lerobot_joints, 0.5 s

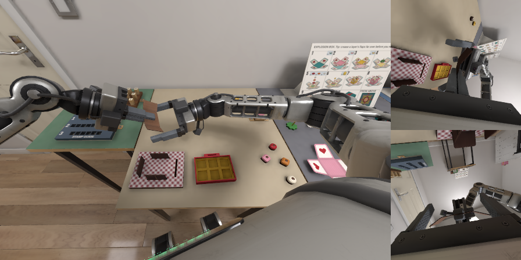R joints 58 48 -80 104 -19 32 -100, 413 3 973, 3 100 -8, -100 3 -3, 109. L joints 65 44 -65 111 -76 55 -127, 411 6 999, 0 -82 -57, -4 -57 82, 1. Torso joints 398. Base. Head -20 50. Camera 112 -26 1266, 60 -22 -77, -34 -94 0
{"right_j1.pos": 58.1, "right_j2.pos": 48.0, "right_j3.pos": -80.2, "right_j4.pos": 104.4, "right_j5.pos": -19.5, "right_j6.pos": 31.7, "right_j7.pos": -100.2, "right_grip.pos": 99, "left_j1.pos": 64.5, "left_j2.pos": 43.7, "left_j3.pos": -64.7, "left_j4.pos": 110.9, "left_j5.pos": -76.4, "left_j6.pos": 54.8, "left_j7.pos": -127.2, "left_grip.pos": 0, "t1.pos": 397.7, "forward.pos": 0.0, "left.pos": 0.0, "turn_left.pos": 0.0, "pan.pos": -19.9, "tilt.pos": 50.1}

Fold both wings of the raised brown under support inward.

{"right_j1.pos": 61.7, "right_j2.pos": 51.8, "right_j3.pos": -79.7, "right_j4.pos": 107.8, "right_j5.pos": -19.4, "right_j6.pos": 32.4, "right_j7.pos": -95.9, "right_grip.pos": 73, "left_j1.pos": 64.5, "left_j2.pos": 43.7, "left_j3.pos": -64.7, "left_j4.pos": 110.9, "left_j5.pos": -76.3, "left_j6.pos": 54.8, "left_j7.pos": -127.2, "left_grip.pos": 0, "t1.pos": 397.7, "forward.pos": 0.1, "left.pos": 0.0, "turn_left.pos": 0.0, "pan.pos": -19.7, "tilt.pos": 50.1}
